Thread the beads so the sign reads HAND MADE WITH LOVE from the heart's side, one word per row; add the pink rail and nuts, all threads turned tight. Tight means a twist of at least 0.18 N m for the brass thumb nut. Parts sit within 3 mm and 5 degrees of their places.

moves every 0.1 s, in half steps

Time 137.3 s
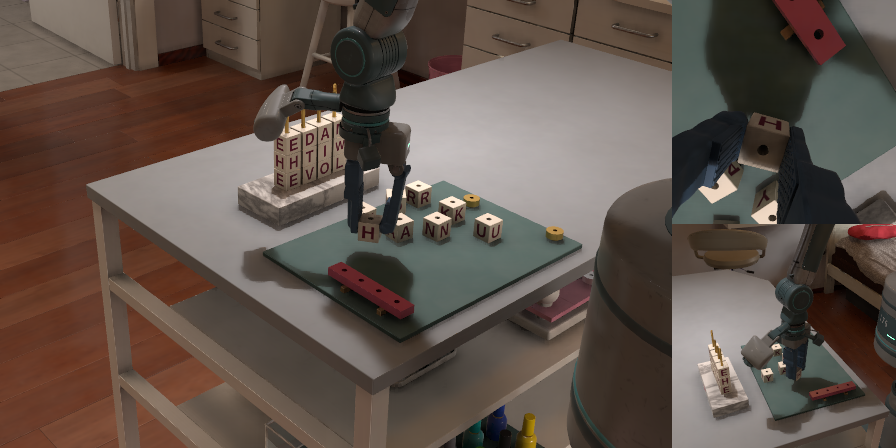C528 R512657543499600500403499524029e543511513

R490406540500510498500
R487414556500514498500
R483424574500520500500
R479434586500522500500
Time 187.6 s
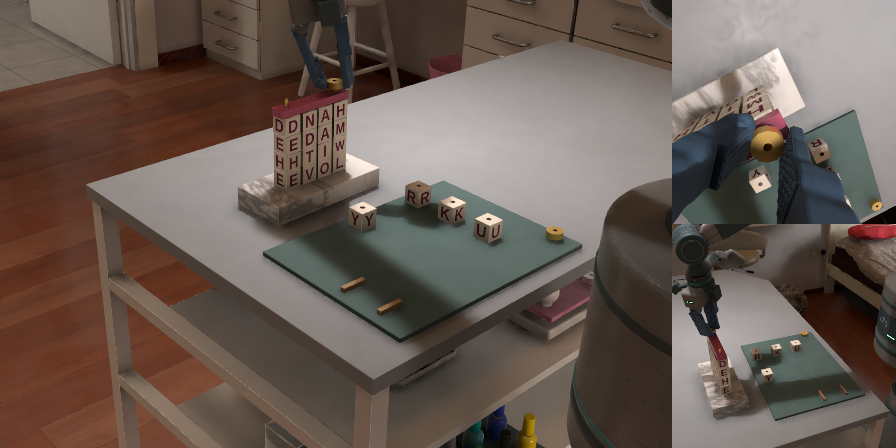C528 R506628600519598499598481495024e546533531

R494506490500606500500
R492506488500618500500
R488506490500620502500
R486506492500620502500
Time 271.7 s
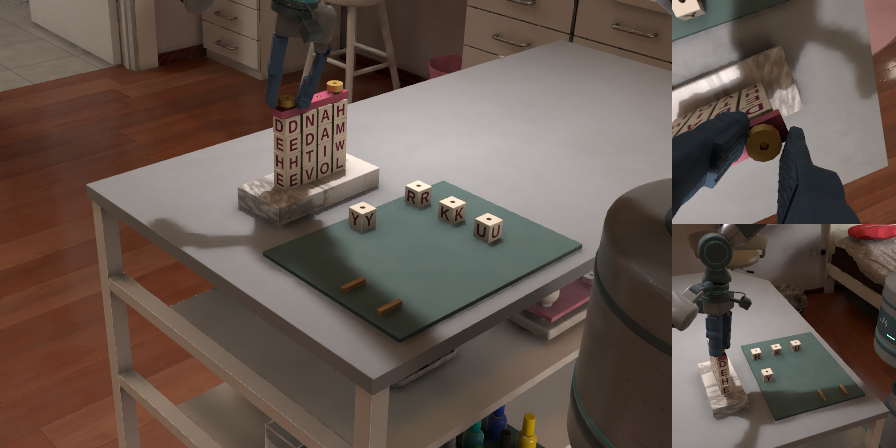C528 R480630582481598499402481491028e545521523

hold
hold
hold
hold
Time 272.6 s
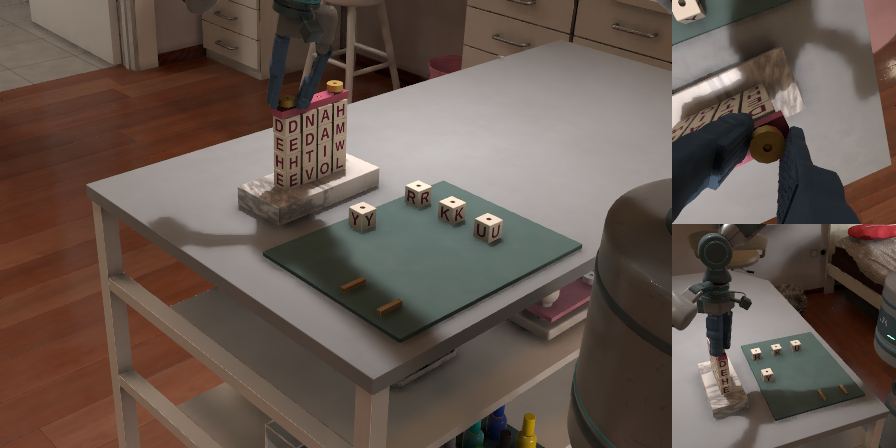C528 R481630582481598499402481494025e545521523

R492504502500510500500
R492504502500508500500
R492504502500506500500
R492504502500506500500
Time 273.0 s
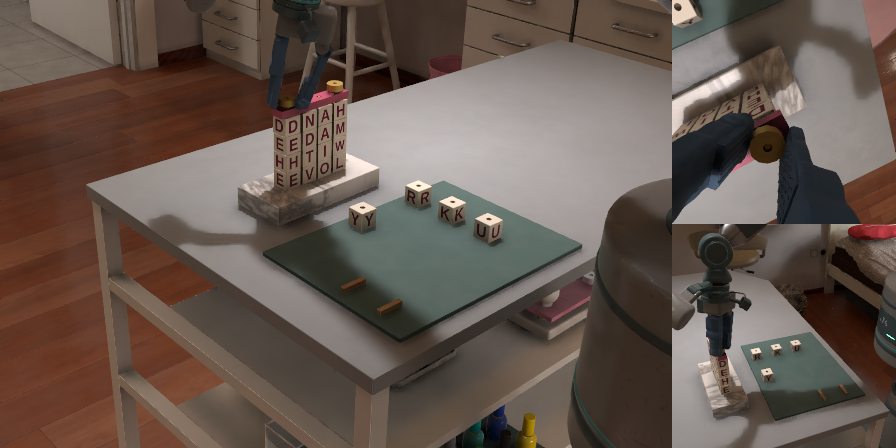C528 R481630582481598499402481498025e545521523

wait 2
R492504502500502502500
hold
R492504502500504502500
hold
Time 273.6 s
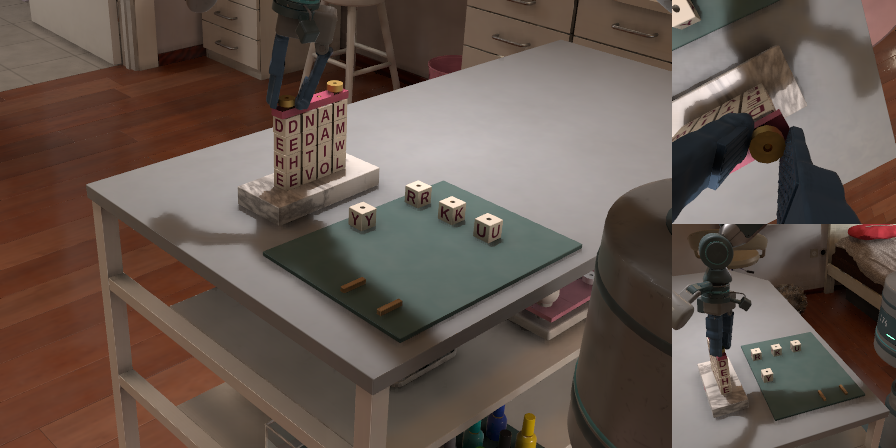C528 R481630583481598500402481500025e545521523

hold
hold
R492504502500504500500
hold
hold
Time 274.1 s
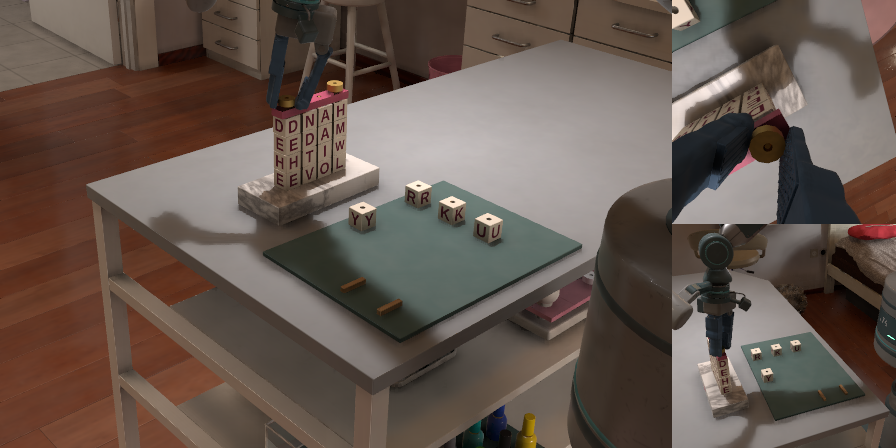C528 R481630583482598500402482502025e545521523

hold
R492504502500504502500
hold
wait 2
R492504502500504502500
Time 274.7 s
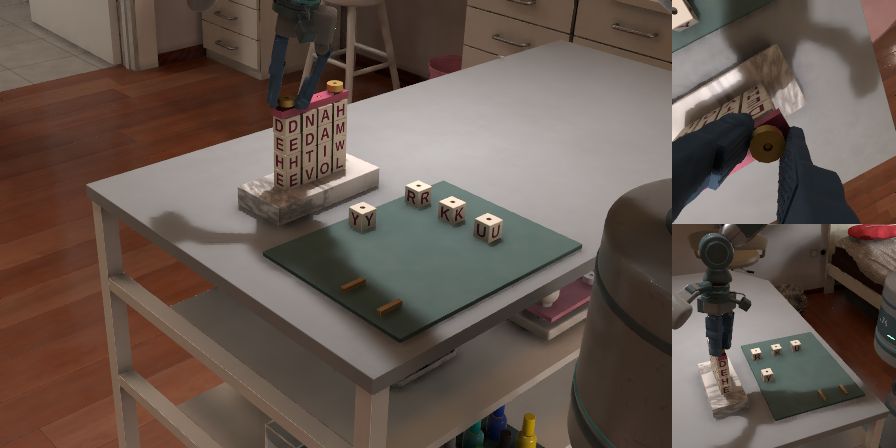C528 R481630583481598500402481503025e545521523

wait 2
R494504502
R496504502
R496504502500504500500
hold
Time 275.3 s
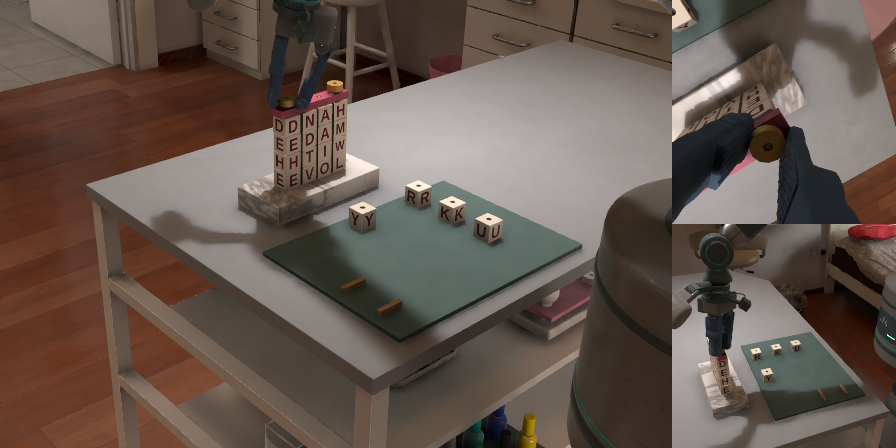C528 R481630583481598501402481504025e545521522

hold
R496504502500504500500
hold
R496504502500504502500
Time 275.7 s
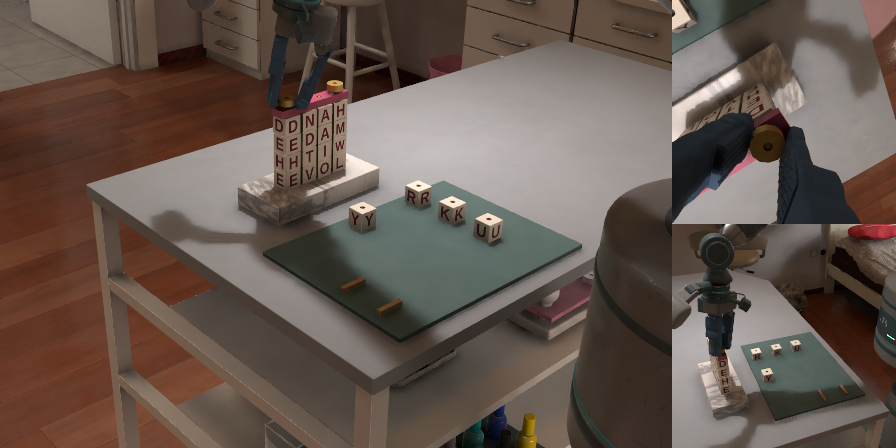C528 R481630583481598501402481505025e545521522

R496504502500504502500
hold
R496504502500504500500
hold
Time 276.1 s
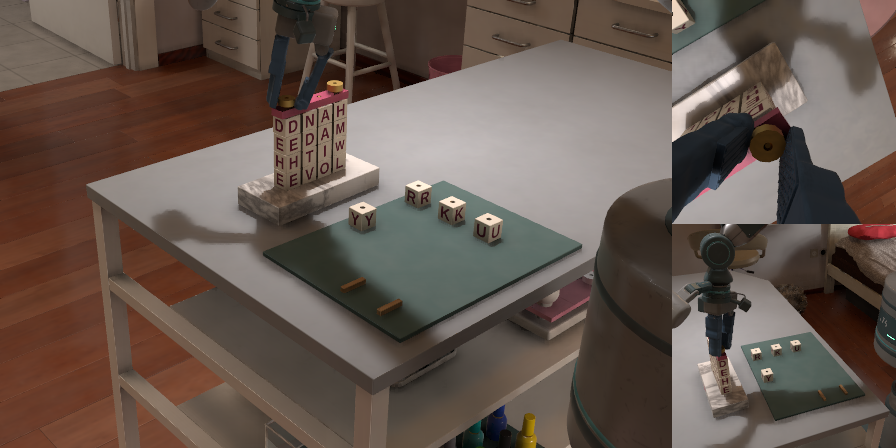C528 R481630583481598502402481507025e545520522

hold
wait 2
R496502500500504500510
R496500500500502500505
hold
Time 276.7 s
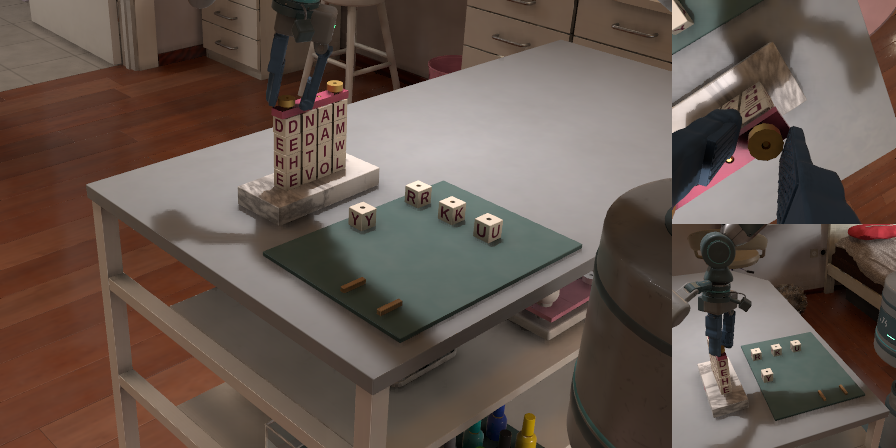C528 R481629583481598502402481508034e545520522

R498504502
hold
hold
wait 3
R496492502
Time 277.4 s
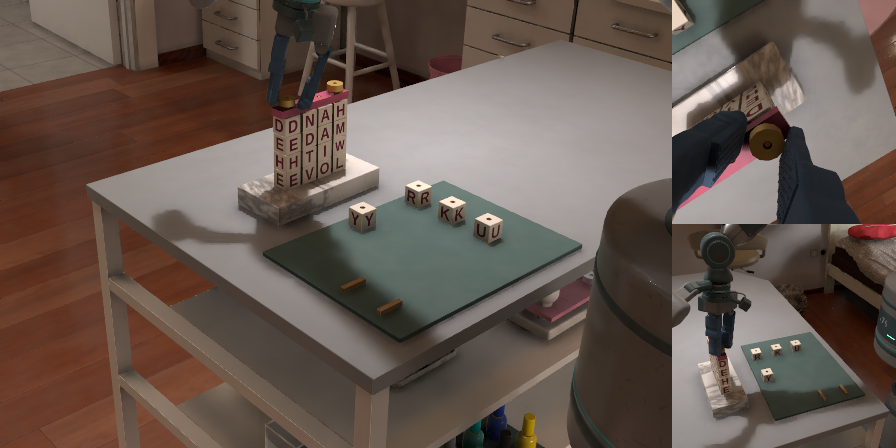C528 R481629583481598502402481508030e545520522

R494478502
R494456502
R494444500500500500540
R498442494500500498540
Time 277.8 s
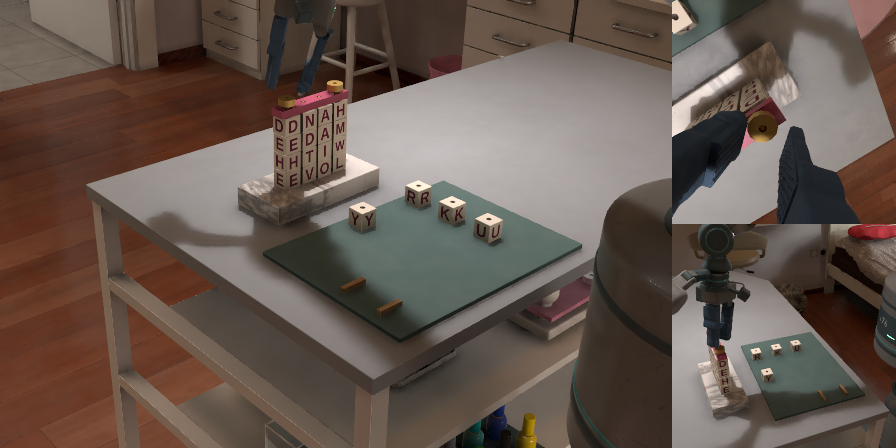C528 R481621583481598502402481508030e547516520

R502454484498496496540
R508466464498492494540
R513472442500486490522
R521480416500480484500
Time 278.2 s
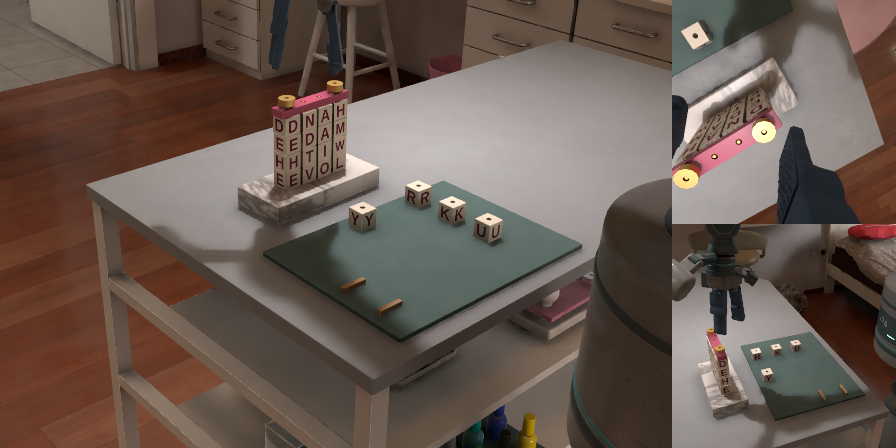C528 R483612576484599501401484503070e549508515

R527488402500478482500
R529496402498478482500
R525496414498480484500
R519498436500484486500
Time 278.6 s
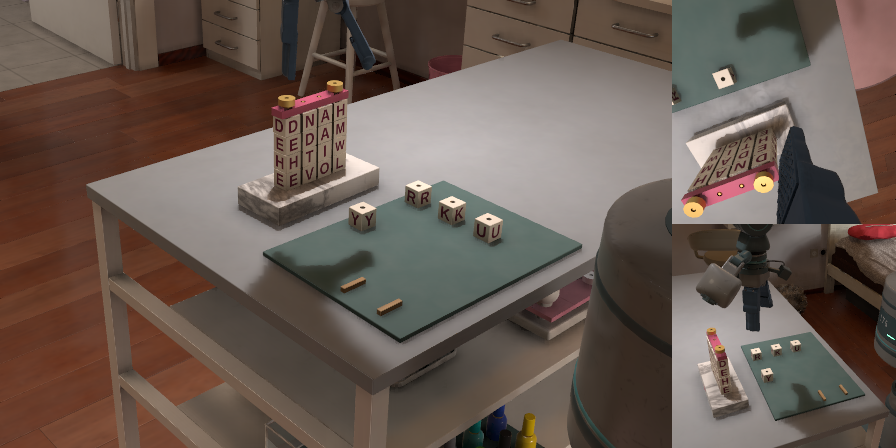C528 R489610557496600500401496488090e550499504

R510500454500488490500
R504502476
hold
hold
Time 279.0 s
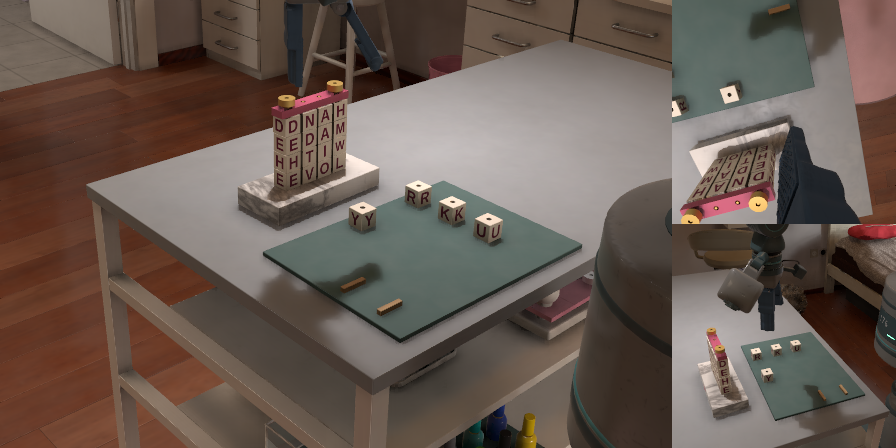C528 R491609551500600501402500483090e550496501

hold
hold
hold
hold
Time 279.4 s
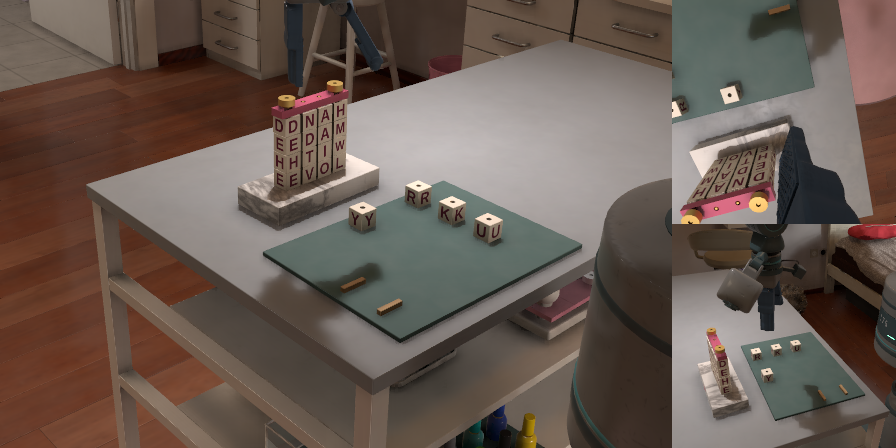C528 R491609551500600500402500483090e550496501

hold
hold
hold
hold
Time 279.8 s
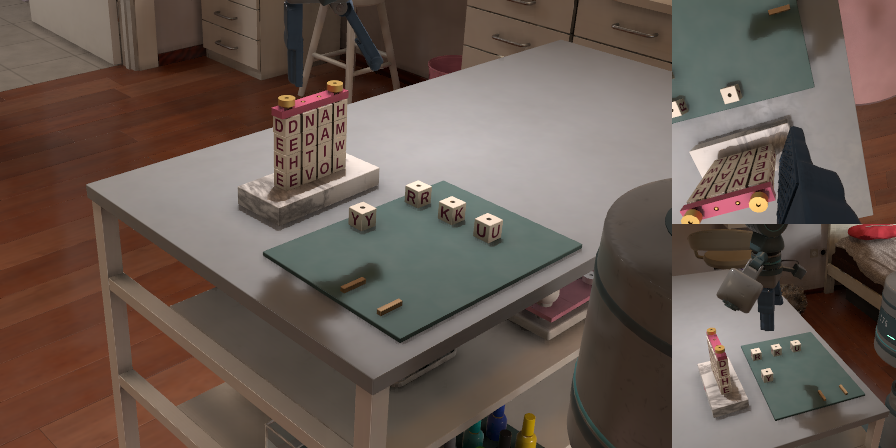C528 R491609551500600500402500483090e550496501

done
